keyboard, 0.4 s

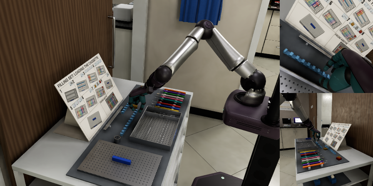R 18 701 1104, 0 100 0, -94 0 34, 10, tips 15 29 125, 16 64 125, 6 44 74, -10 40 66, -21 39 59. Base. Camera 1646, 2 48 88, 100 -5 0

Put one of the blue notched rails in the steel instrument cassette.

> a20 f17 s4
